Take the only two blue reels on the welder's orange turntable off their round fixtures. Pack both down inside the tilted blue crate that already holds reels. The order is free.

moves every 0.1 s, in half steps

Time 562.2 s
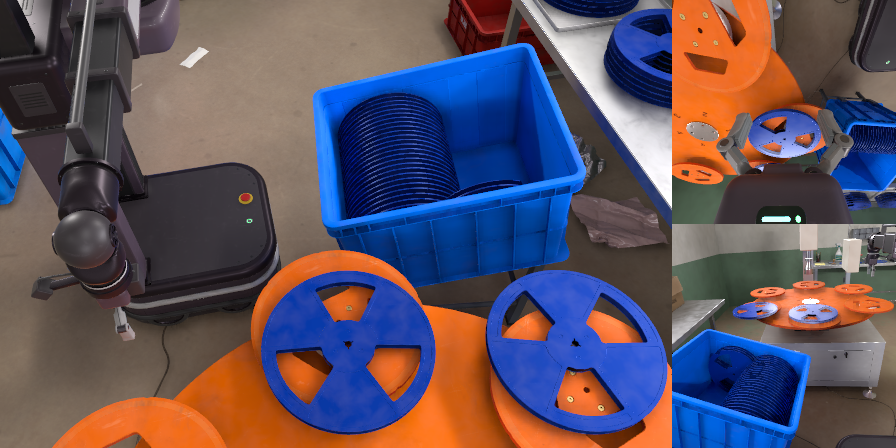C553 R423698361500600500479500598070e419649386

R500500500500500500490
R510500499500506500500
R526500496500514500500
R544500492500522500500
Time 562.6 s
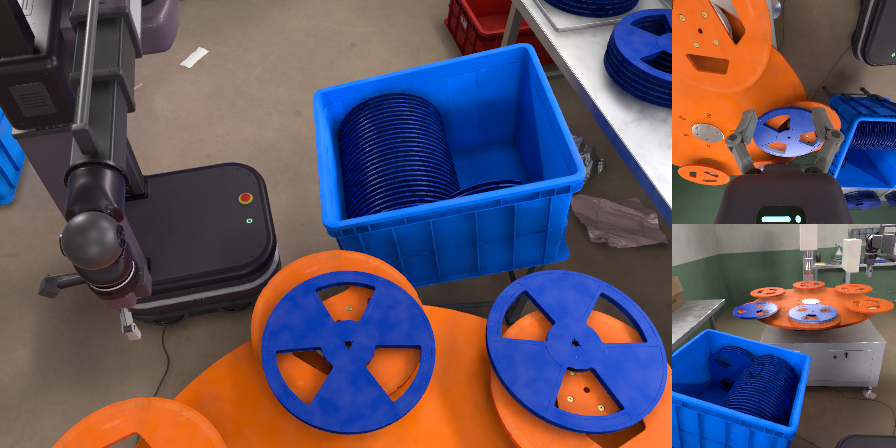C553 R427698361500600500486500599060e421649385

R557500488500530500500
R565500487500534500500
R567500486500536500500
R567500486500536500500
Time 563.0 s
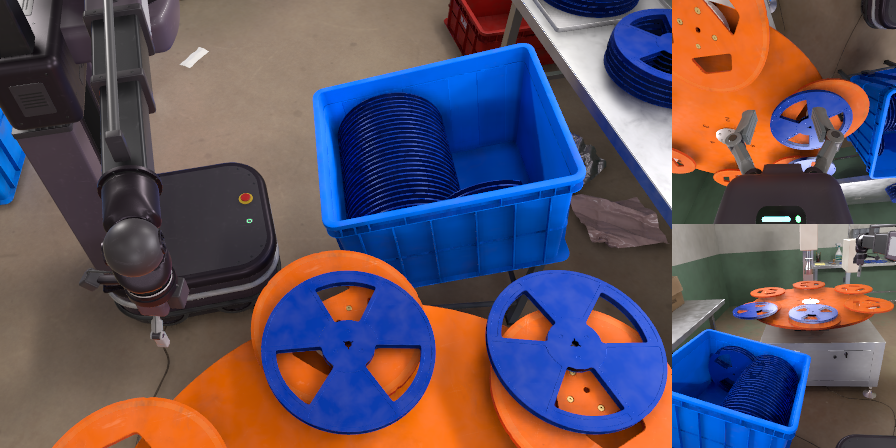C553 R441698358500600500512500599060e433649382

R567500486500534500500
R565500487499534498500
R565500487499536498500
R566500489500536500500
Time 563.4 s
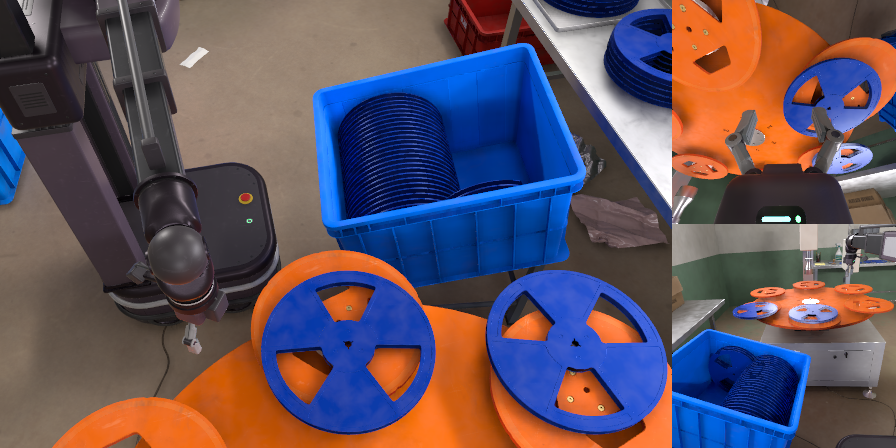C553 R456698355500600500538500592060e446649379

R566500489500536500500
R565500487500534500500
R565500487500534500500
R563500488499534498500
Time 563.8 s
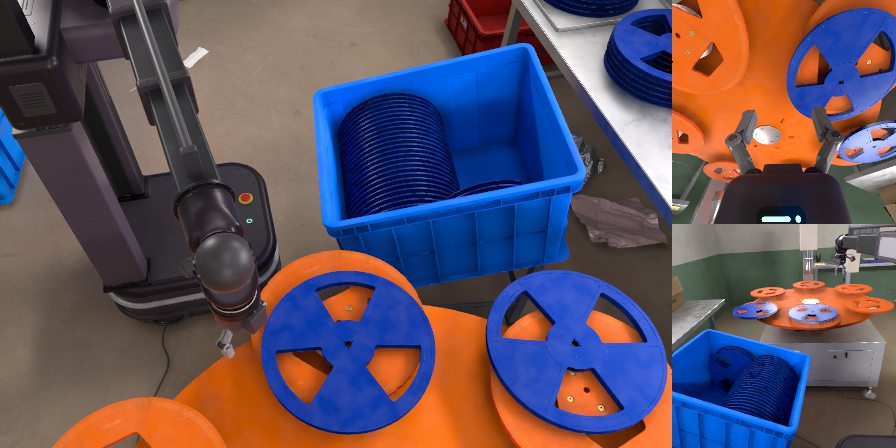C553 R470698352500600500561500579060e459649375

R558500490499530498500
R546500491500524500500
R534500493500518500500
R520500496500512500500
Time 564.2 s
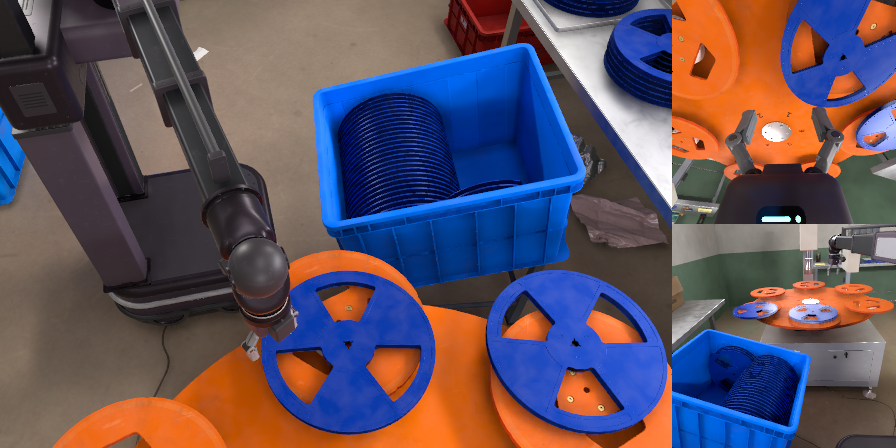C553 R479698350500600500574500567060e468649373

hold
hold
hold
R501502502
R501512502e499512503
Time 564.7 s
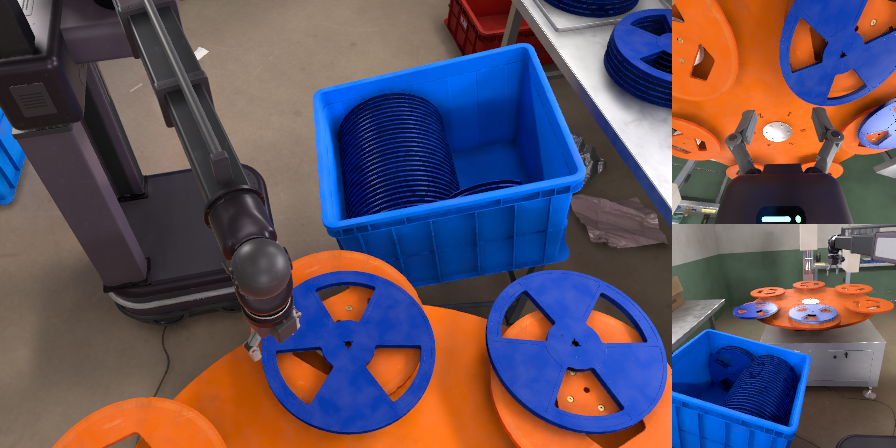C553 R480698350500600500575500567060e469649373

R500524500e500524500
R500534500e500534500
R500544500e500540500
R500554500e500544500
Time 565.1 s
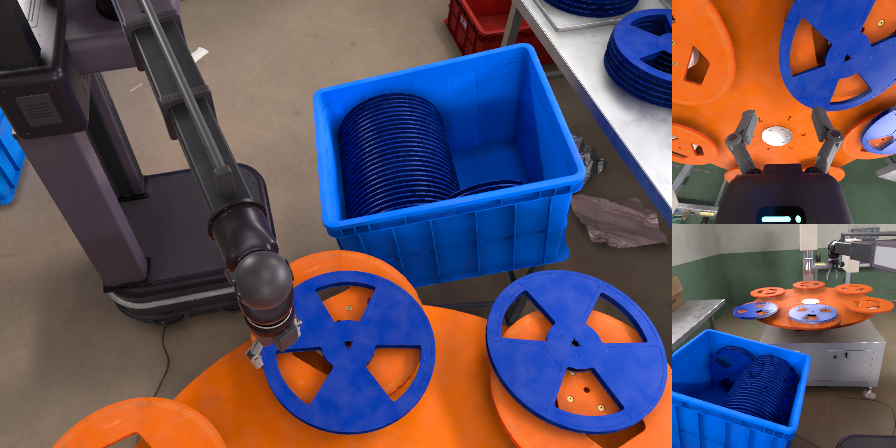C553 R480706350500600500575500567060e469656373

R502556499e500544500
R502556499e500544500
R500554500e500542500
R500556500e498544501
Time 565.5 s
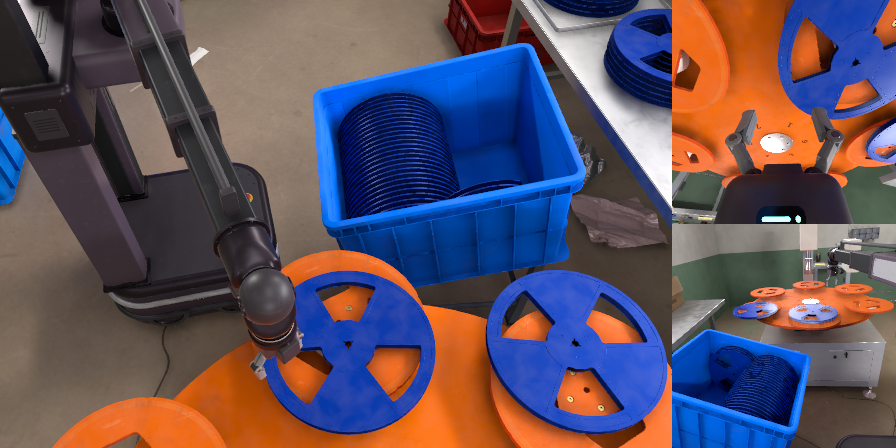C553 R480716350500600500575500567060e469666373

R500556500e498542501
R500558500e500544500
R500556500e498544501
R500558500e500544500
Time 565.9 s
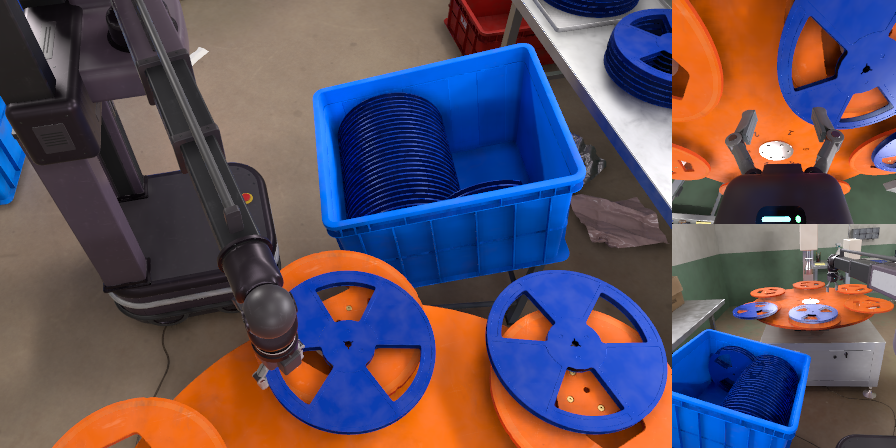C553 R480726350500600500575500567060e469676373

R500558500e500544500
R500556500e501544502
R500556500e501542502
R500556500e501542502
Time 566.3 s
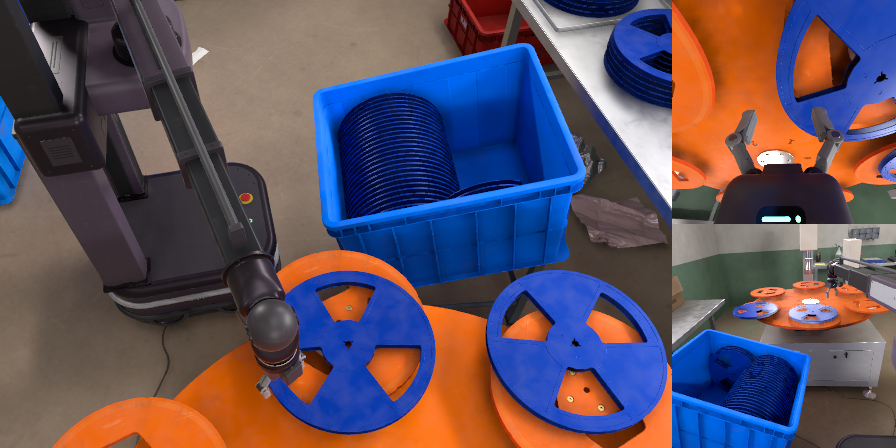C553 R480736350500600500575500567060e469686373

R500552500e501542502
R501546502e501544502
R501534502e501534502
R502516499e500516500
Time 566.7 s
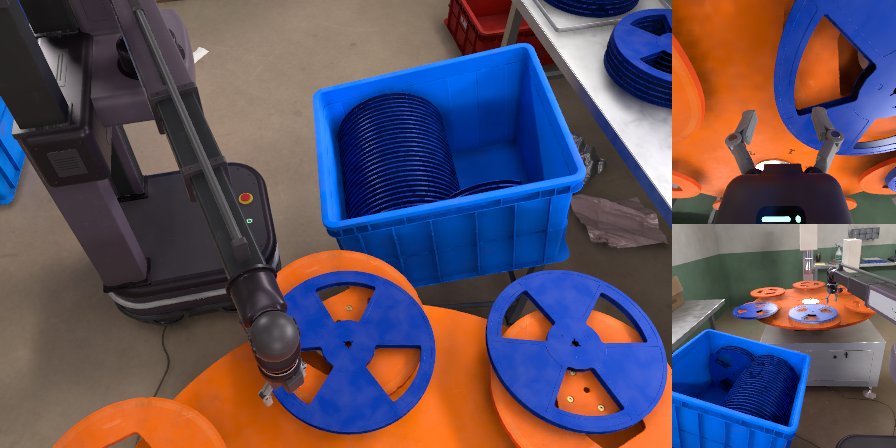C553 R480745350500600500575500567060e469696373

hold
hold
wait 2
R500506500
R500518500e498518501
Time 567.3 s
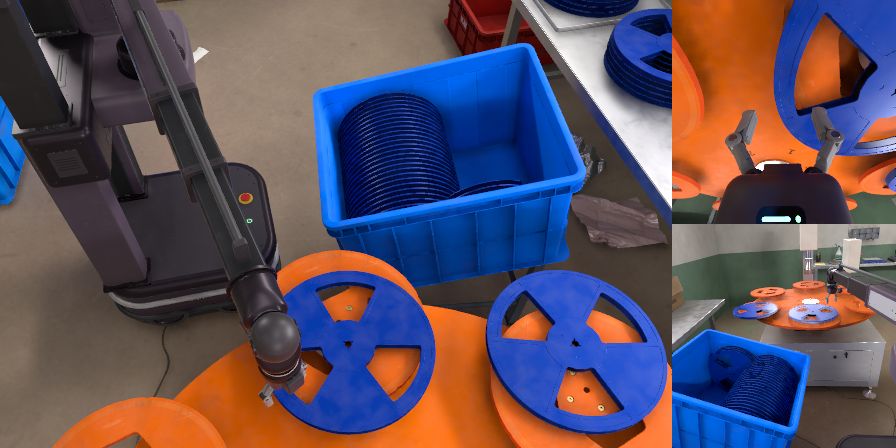C553 R480745350500600500575500567060e469696373

R500534500e498532501
R500544500e498542501
R500544500e499544503
R500532500e499532503
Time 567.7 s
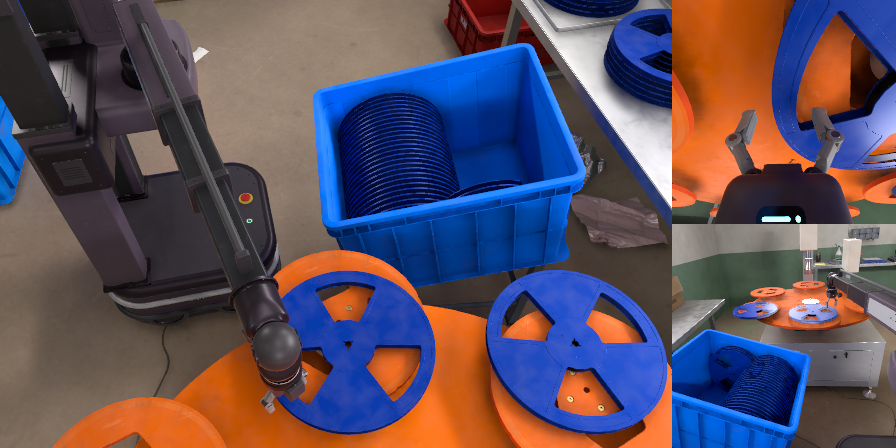C553 R480754350500600500575500567060e469705373

hold
hold
hold
hold
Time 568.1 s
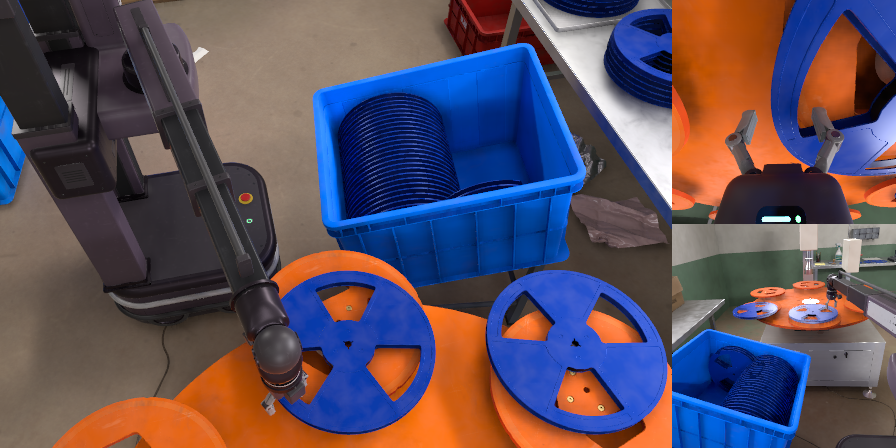C553 R480755350500600500575500567060e469706373

hold
R500500500500500500460
R500500500500500500460
R500500500500500500460
R501500502500500500460
